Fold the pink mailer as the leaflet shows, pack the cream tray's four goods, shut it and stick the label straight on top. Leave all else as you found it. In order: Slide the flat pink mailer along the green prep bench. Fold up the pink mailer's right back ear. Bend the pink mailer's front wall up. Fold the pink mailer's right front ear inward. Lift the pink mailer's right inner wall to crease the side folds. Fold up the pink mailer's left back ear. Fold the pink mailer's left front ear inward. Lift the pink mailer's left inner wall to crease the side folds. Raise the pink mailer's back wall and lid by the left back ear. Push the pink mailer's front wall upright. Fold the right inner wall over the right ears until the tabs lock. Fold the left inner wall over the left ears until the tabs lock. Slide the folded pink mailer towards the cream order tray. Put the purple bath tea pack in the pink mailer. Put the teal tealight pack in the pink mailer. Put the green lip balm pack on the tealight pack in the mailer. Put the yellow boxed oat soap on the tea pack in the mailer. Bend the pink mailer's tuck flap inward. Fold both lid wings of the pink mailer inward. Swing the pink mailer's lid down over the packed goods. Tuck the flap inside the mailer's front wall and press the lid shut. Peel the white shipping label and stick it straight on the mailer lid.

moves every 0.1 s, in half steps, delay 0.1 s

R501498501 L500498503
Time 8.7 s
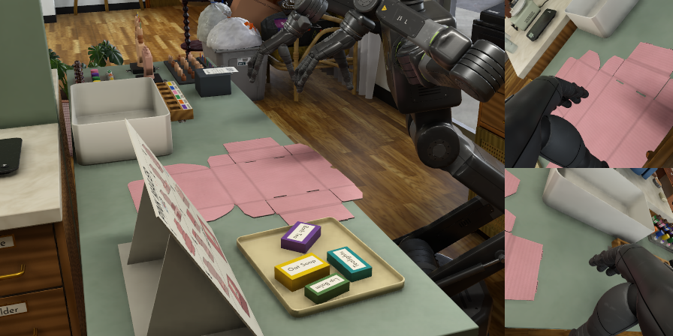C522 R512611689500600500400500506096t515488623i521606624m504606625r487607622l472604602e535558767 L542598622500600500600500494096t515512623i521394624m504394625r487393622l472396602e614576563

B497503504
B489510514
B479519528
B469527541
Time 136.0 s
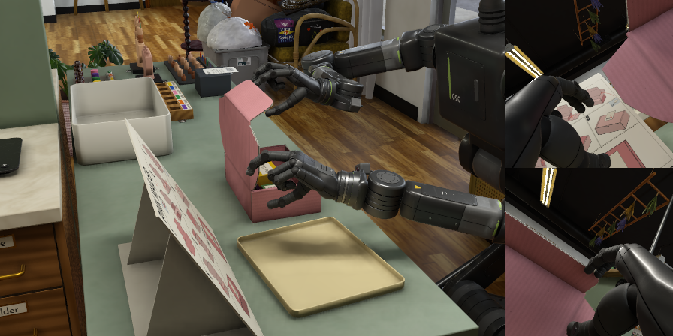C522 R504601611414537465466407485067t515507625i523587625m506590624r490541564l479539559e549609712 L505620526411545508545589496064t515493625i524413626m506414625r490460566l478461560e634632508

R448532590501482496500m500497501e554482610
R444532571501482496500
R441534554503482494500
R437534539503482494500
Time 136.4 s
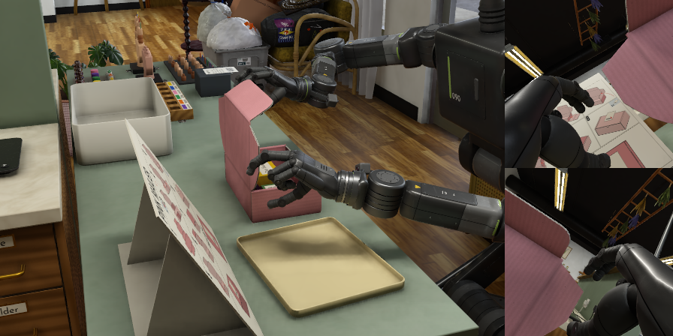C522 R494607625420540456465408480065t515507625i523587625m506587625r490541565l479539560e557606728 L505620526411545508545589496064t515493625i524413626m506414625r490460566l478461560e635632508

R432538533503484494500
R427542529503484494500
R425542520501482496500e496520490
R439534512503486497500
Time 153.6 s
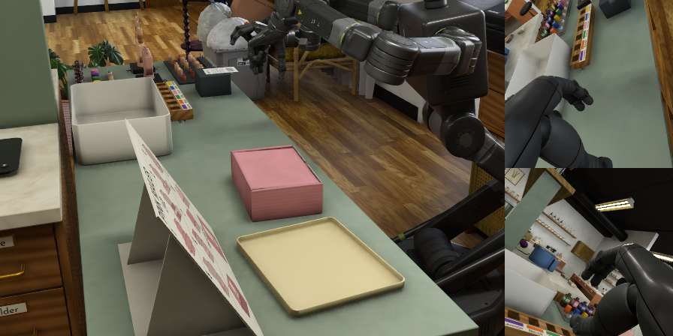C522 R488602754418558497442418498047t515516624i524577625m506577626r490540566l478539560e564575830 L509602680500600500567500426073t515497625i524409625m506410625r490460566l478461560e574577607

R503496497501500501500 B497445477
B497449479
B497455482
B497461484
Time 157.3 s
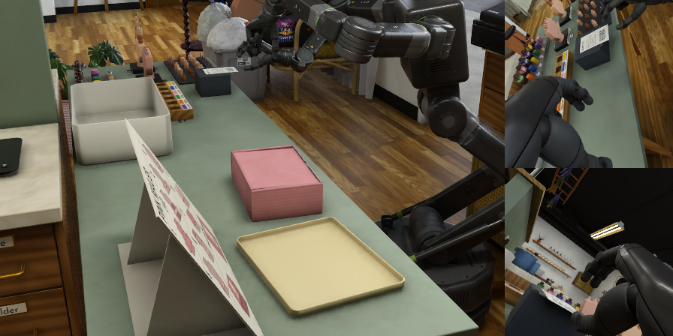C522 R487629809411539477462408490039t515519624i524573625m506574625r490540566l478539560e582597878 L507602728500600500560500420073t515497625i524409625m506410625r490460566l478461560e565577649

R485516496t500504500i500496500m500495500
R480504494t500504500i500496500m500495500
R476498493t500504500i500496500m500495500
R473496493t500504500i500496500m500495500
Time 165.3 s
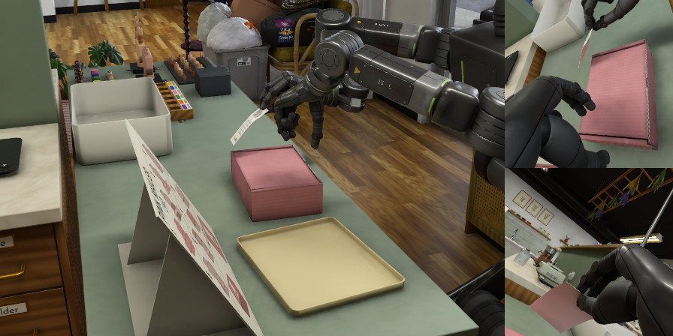C522 R508608606415549480452413489000t516541624i524553625m506550625r490543556l478542550e554580696 L523609560499600502567502425052t515488625i524421625m506421626r490460566l478461560e603581499

R562530417494500520500e479544387 L438538549504534504500t500490500i500505500m500506500
R539520448 L463526531501522504500t500501500i500501500m500501500
R516506482499500504500 L487506513t500496499i500504500m500504499r500499499l501500499
Lt500498500i500502500m500502500r500499500l501500500
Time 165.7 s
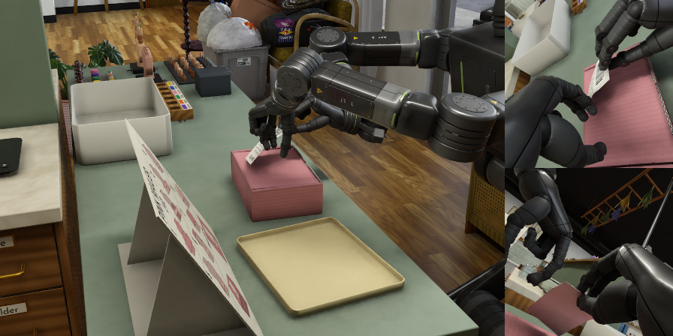C522 R517614592410539480462408492000t516541624i524553625m506550625r490543556l478542550e549589675 L512616568498600504551505414037t515480625i524428625m506428626r490460566l478461560e591586511

R503498503 Lt500497500i500501500m500502500
Lt500493499i500503499m500503499r500500499l500500499
Lt500499500i500499500m500499500r500500501l500500501
Li500499500m500499500
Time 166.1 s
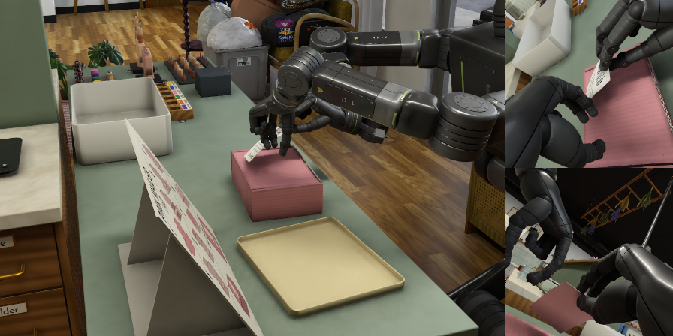C522 R518614592410539479462408492000t516541624i524553625m506550625r490543556l478542550e549589675 L512616568497600504551505414028t515475624i524432625m506432625r490459565l479461559e591586511

R499498501 Lr500500501l500500501
hold
Rt499512495m499491495
hold
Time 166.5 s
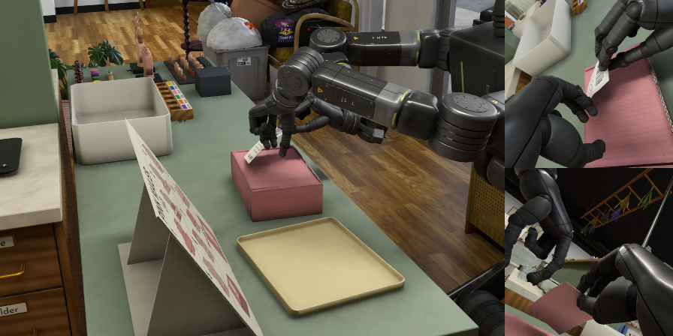C522 R517614592410539479462408492000t516541624i524553625m506550625r490543556l478542550e549589675 L512616568497600504551505414031t515476624i524430625m506430625r490460566l479461560e591586511

L501498501
hold
R501498501507498502500
R504496501515494504500
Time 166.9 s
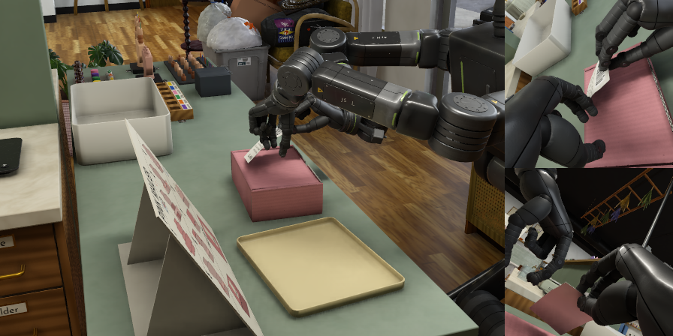C522 R517614592410539479462408491000t515540624i524553625m504549625r490543556l478542550e549589675 L512616568497600504551505414031t515476624i524430625m506430625r490460566l479461560e591586511

R506494500523492506500
R506494500524492505500
R503494500518494505500e503474506
hold
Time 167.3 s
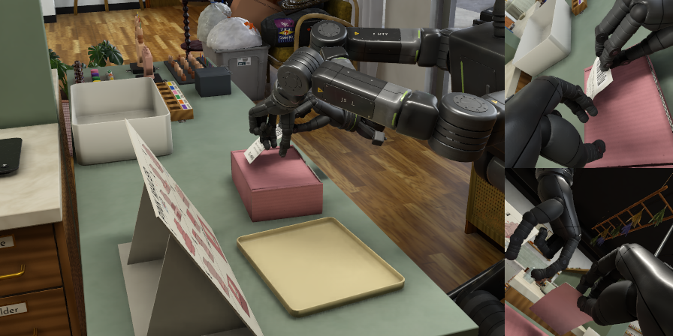C522 R518613592410539481466410474000t515540624i524553625m504549625r490543556l478542550e549584677 L512616568497600504551505414031t515476624i524430625m506430625r490460566l479461560e591586511

R503498500503498500500
hold
hold
hold
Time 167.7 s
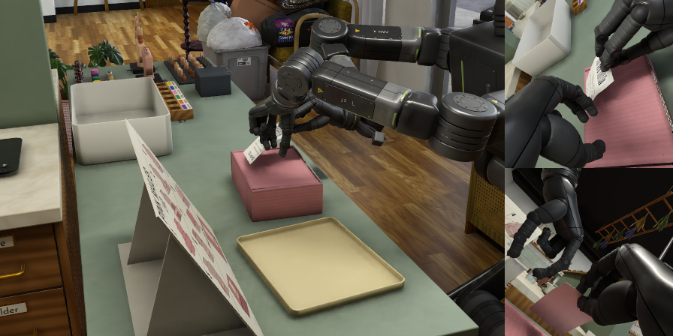C522 R518613592410539481466410472000t515540624i524553625m504549625r490543556l478542550e549583677 L512616568497600504551505414031t515476624i524430625m506430625r490460566l479461560e591586511

hold
R504496501
R504494501
hold
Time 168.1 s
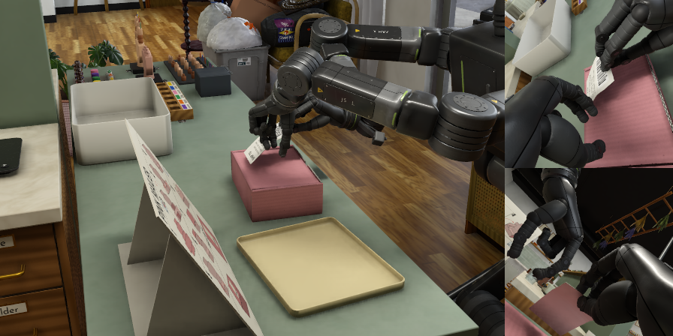C522 R518613592410539481466410472000t515540624i524553625m504549625r490543556l478542550e549583677 L512616568497600504551505414031t515476624i524430625m506430625r490460566l479461560e591586511

hold
hold
R506500497499510501500 L501504504
R509502494497518500500 L503512506
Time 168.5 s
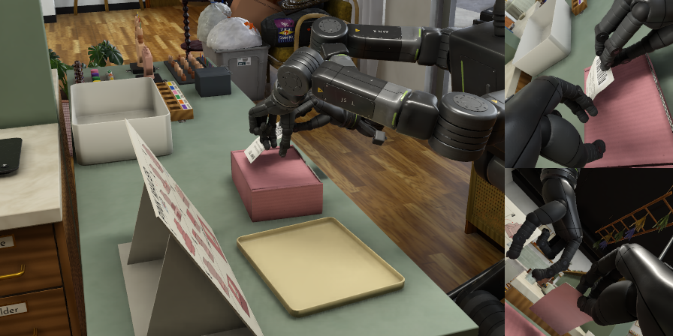C522 R518613592409539483466410474000t515540624i524553625m504549625r490543556l478542550e549583676 L512617569497600504551505414031t515476624i524430625m506430625r490460566l479461560e591586511

R507508493i498494498m501492495 L503516509
R501514499501504499500 L503516509
R504520504506500489500 L503516509
R508524506509496477500e500494514 L503514509
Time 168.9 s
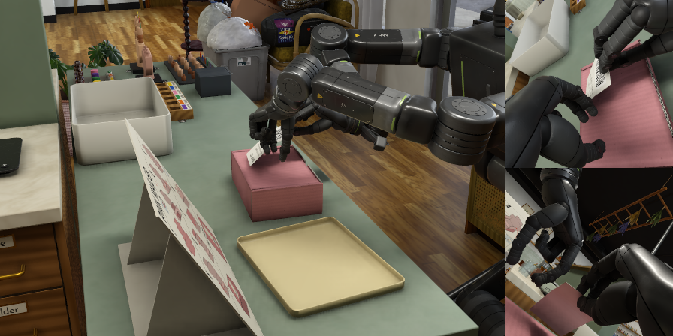C522 R519615591409540488463410475000t515540624i523552625m505549625r490543556l478542550e549586672 L512620570497600504551505414031t515476624i524430625m506430625r490460566l479461560e591588511

R510528504510494470500e501490518 L503508506
R511528503512494469500e501490521
R510528504512494469500t499513495m500493496e503494523
R510526504512494469500e503494520
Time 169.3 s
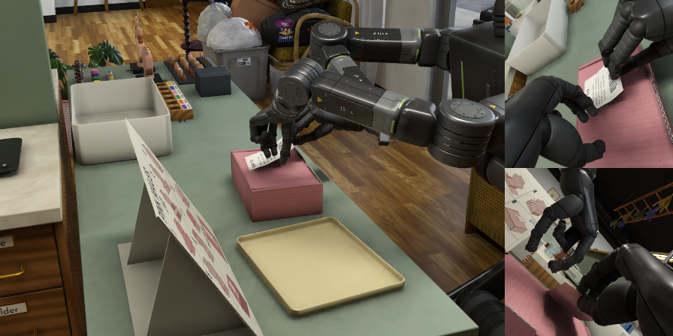C522 R521622592420559489447422467000t515540624i523552625m505549624r490543556l478542550e549585675 L512622571497600504551505414031t515476624i524430625m506430625r490460566l479461560e591589511

R507516504507496479500
R504504501
R503500500500500500500
hold
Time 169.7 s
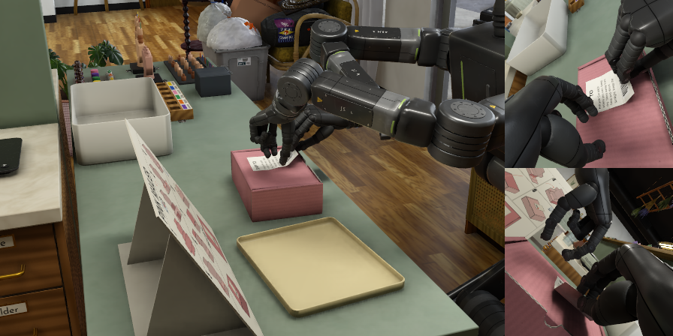C522 R522626592428569490439430463000t515540624i523552625m506549625r490543556l478542550e549584678 L512622571497600504551505414031t515476624i524430625m506430625r490460566l479461560e591589511

R501498501
L483498520499508499500
L451500553494520497500
L437504573492526497500
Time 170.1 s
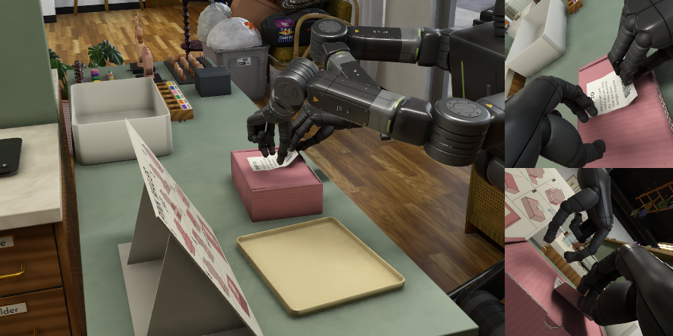C522 R522626592428568490439430463000t515540624i523552625m506549625r490543556l478542550e549584678 L509622573498600504548504412031t515476624i524430625m506430625r490460566l479461560e589589513

L447508569493526498500
L461512555494522497500
L471516545496518499500
L493526530497510500500
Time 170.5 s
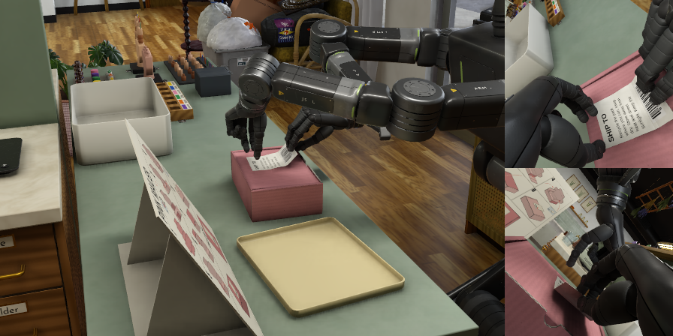C522 R522626593428568490439430463000t515540624i523552625m506549625r490543556l478542550e549584678 L498624586501600499532499405031t515476624i524430625m506430625r490460566l479461560e577587538

L511536511
L516538499
L510530499e504514485
L506514500
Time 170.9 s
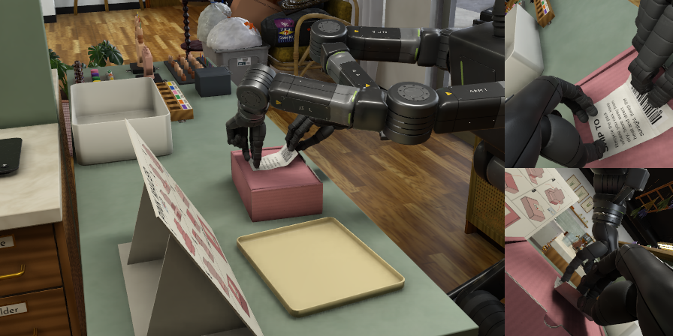C522 R522626592428568490439430463000t515540624i523553625m506549624r490543556l478542550e549584678 L499631589500600499529499404031t515476624i524430625m506431625r490460566l479461560e576590542

L504512499
Lm500499501
hold
Rt499513496m500494497 Lm500498501
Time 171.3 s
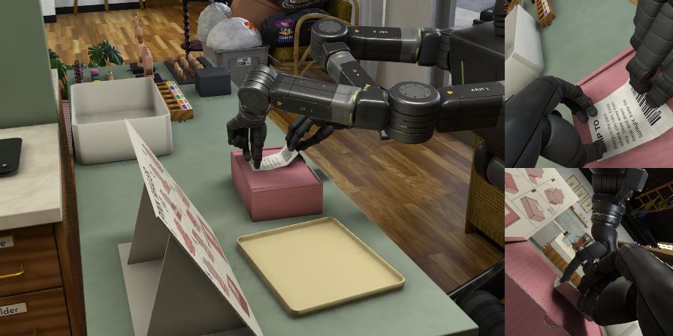C522 R522626593428568490439430463000t515540624i523553625m506549624r490543556l478542550e549584678 L499631589500600499529499404031t515476624i523430625m506431625r490460566l479461560e576590542

Rt500506498i499497499m500497499
R499496499t500499500i500501500m499500500 Li501499501
R497494497m500501500
R497492497t500498500i500502500m500502500
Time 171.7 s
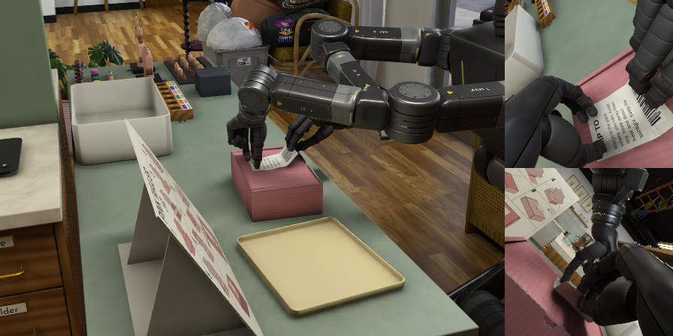C522 R522626592428568490439430463000t515538624i523553625m506549625r490543556l478542550e549584678 L499631589500600499529499404031t515477624i524431625m506431625r490460566l479461560e576590542

Rt500498500i500503500m500503500 Lm500497502
Rt500497500i500504500m500504500
Rt500492500i500507500m500511500r500499502l500499501
Rt500491499r500498506l500498505 Lt500499500
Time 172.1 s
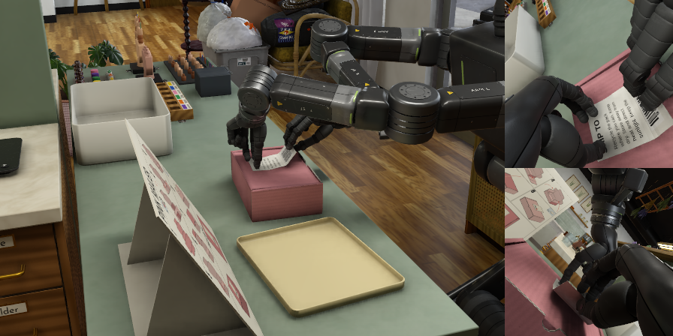C522 R522625592428568490439430463004t515536624i523557625m506553625r490543556l478542550e549584678 L499631589500600499529500404031t515477624i524431625m506431625r490460566l479461560e576590542

Rt500492499r500498504l500499504
Rt499494500r500499507l501499506
Ri501501500m500501500r500499505 Lm500496501
Rr500499505l501499504 Li500498500
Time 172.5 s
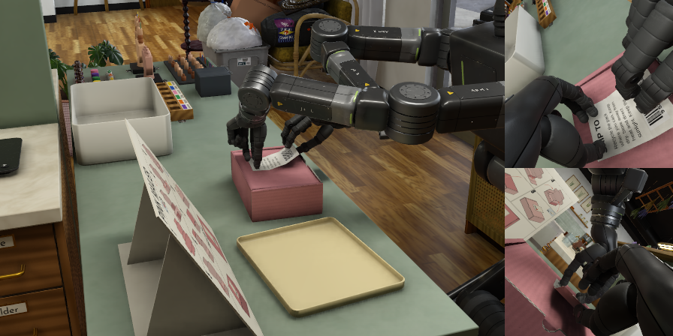C522 R522625592428568490439430463020t516527624i523562625m506562625r490541564l479539557e549584678 L499631589500600500529500404031t515476624i524431625m506431625r490460566l479461560e576590542

R500500500t499500500r500500502l500500502
Rt498501500r500500501
Rt498502500
hold
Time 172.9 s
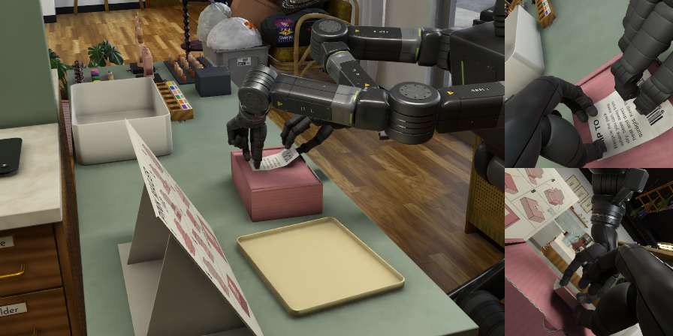C522 R522625592428568490439430463020t515527624i524562625m506562625r490540566l478539559e549584678 L499631589500600499529499404031t515476624i524430625m506430625r490460566l479461560e576590542

Rt499502500 Lm501497502
R503498503t499501501
R510496504t499501501 Li501499501
R520494506
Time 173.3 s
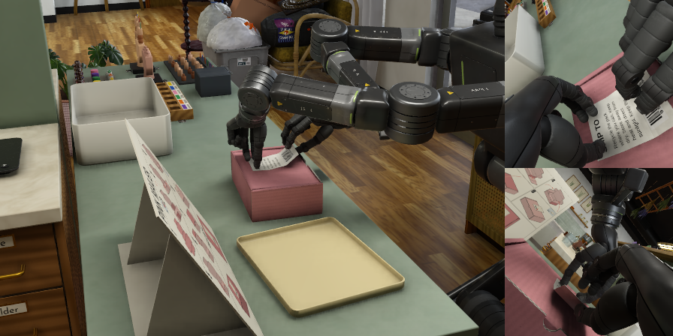C522 R522625592428568490439430463018t515530624i524562625m506562625r490540566l478539559e549584678 L499631589500600499529499404031t515476624i524430625m506430625r490460566l479461560e576590542

R532488508
R545480509e500488494 Li500498501m500496502
R554468512t500501499e502480493
R552462516500498497500e503476503 L501508499
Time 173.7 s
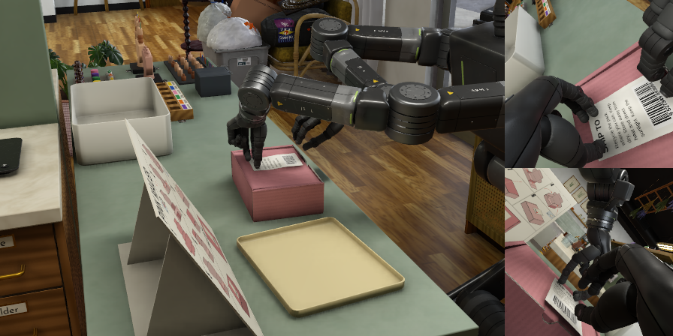C522 R529622594428568490439430463018t514530625i524562625m506562625r490540566l478539559e549583678 L499631589500600500529500404030t515476624i524431626m507431625r490460566l479461560e576590542

R529466533503492489500 L501490499i500497500
R499478551505484482500t501500500 L508476503t500501500m499496501
R479484570505480476500 L528478517i499500500
R476486582505480476500e559478652 L548494526i500501500m500502499
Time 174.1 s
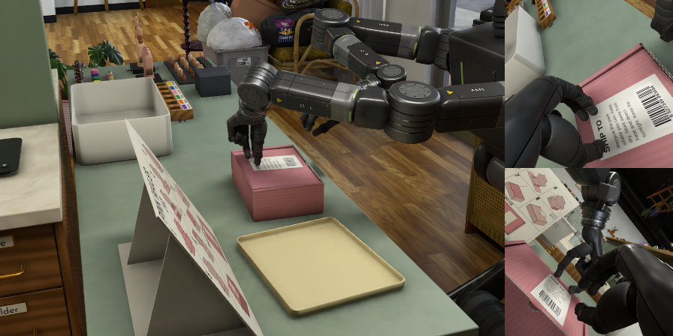C522 R533617601435575486436436457017t515531624i524562625m506562625r490540566l478539559e552578688 L500629589501600499529499404034t515476624i524428626m506427627r490460566l479461560e576589541

R475486586505480476500e576478650 L539520518i500502500m500503499
R471486582505480476500 L515530504i500501499
R468484576505480476500 L501526499
R465478570505480476500 L500510497
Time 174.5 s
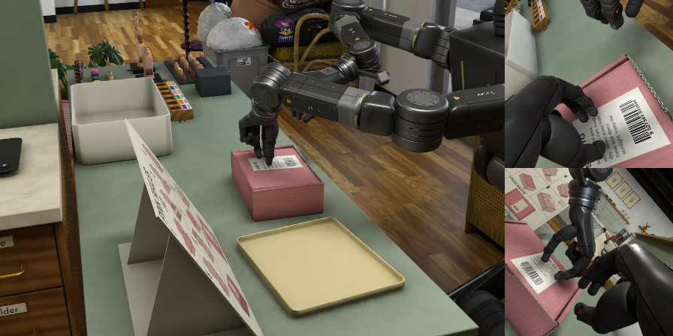C522 R528615619452585481433450445017t515531624i524562625m506562625r490540566l478539559e566574717 L506631593500600499529499404031t515477624i524431625m506430625r490460566l479461560e578591535

R465472565503480475500 L501492496
R461468563503480475500 L507476493t500499500
R460460562505480476500 L531476486
R467460555503482480500 L555492482
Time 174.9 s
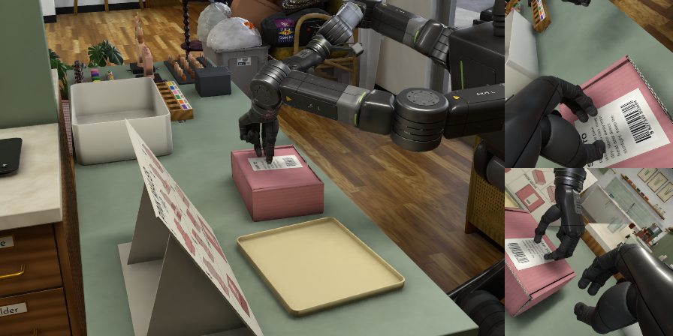C522 R520610633470593478434463435017t515531624i524562625m506562625r490540566l478539559e580572732 L507629592501600498529498404032t515477624i524430625m506430626r490460566l479461560e578591534

R484472532502488487500 L547516485e520510452
R498490510 L520530492
R500498500501498499500 L503526500
L501512499
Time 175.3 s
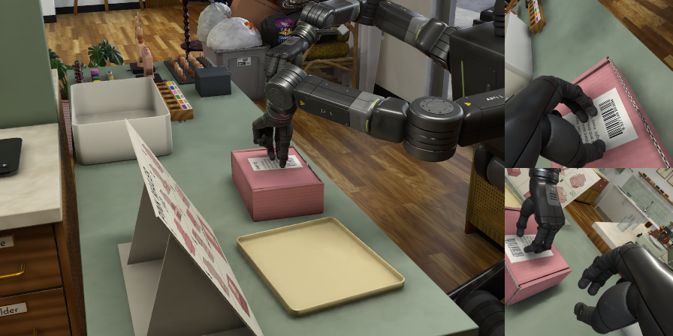C522 R517605639479595477436469430017t515531624i524562625m506562625r490540566l478539559e583571734 L514632590500600499529499404031t515476624i524430625m506431625r490460566l479461560e582592525

L500494497
L506476500
R503498497 L525476515
L545490529
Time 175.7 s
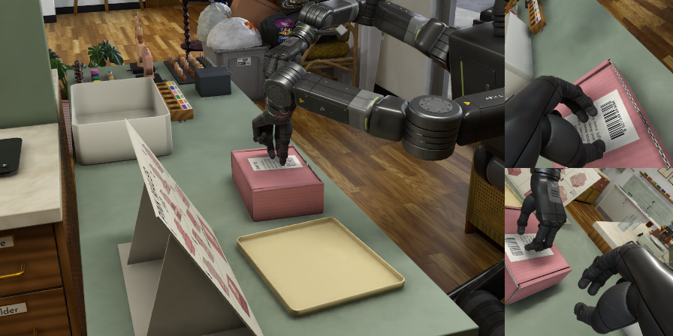C522 R516606639480595477436469429017t515531624i524562625m506562625r490540566l478539559e583571734 L514629590501600498529498404031t515476624i524430625m506430626r490460566l479461560e582592525

L538516525
L517530509
L503528500e500508500
L500512497
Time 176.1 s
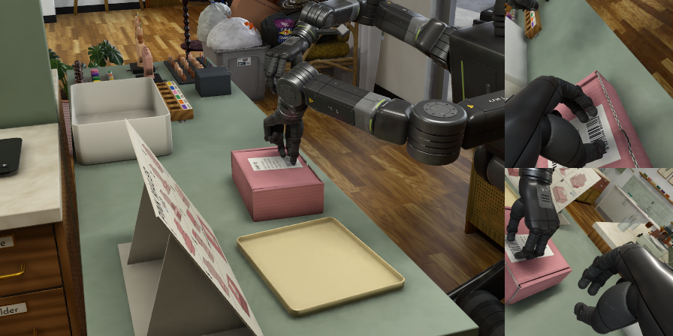C522 R517605639479595477436469430017t515531624i524562625m506562625r490540566l478539559e583571734 L520632595500600499529499404031t515476624i524430625m506431625r490460566l479461560e583593523

L500492494
L500468492500498500500
L503448477504486504500
L512444458507474507500
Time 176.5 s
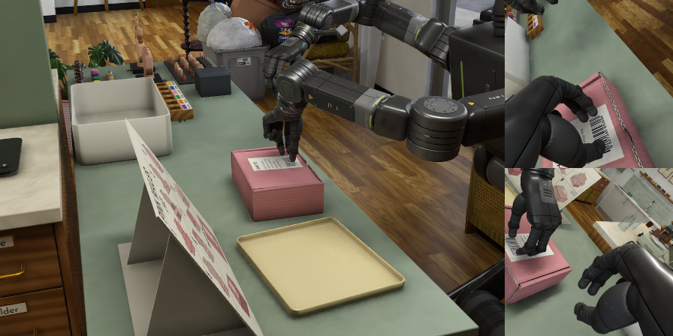C522 R516606639480595477436469429017t515531624i524562625m506562625r490540566l478539559e583571734 L519627593499600500533500406031t515476624i524430625m506430626r490460566l479461560e584590521

L519450428508466509500
L521454407510466510500e563486416
L523460400511466509500e573488418
Re497506500 L525462403511466509500
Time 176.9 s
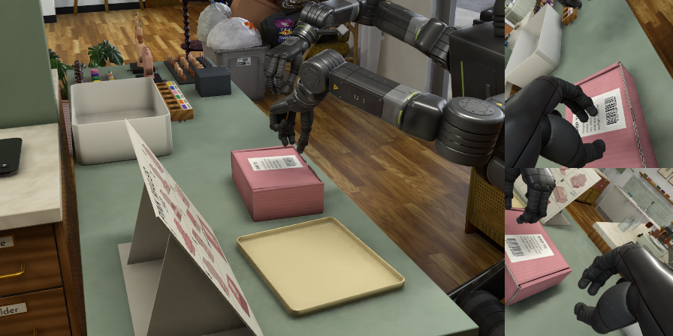C522 R517605639479595477436469429017t515531624i524562625m506562625r490540566l478539559e583571734 L523618576492600505555509417031t515476624i524430625m506430626r490460566l479461560e597587504

L527466413511466509500
L528470423510466507500
L531472428508466509500
L535472433508466509500
